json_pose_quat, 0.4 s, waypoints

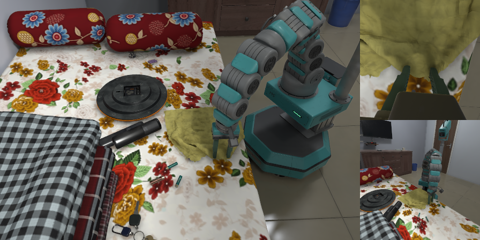R 622 187 15, 1 0 -100, -88 47 0, 35. Camera 1035 642 771, -34 -62 -70, -87 49 -1
{"arm": {"position": [0.622, 0.187, 0.015], "rotation": [0.003, -0.515, 0.857, -0.001], "gripper": 0.035}}

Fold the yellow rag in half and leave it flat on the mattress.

{"arm": {"position": [0.623, 0.187, 0.014], "rotation": [0.001, -0.515, 0.857, -0.001], "gripper": 0.032}}
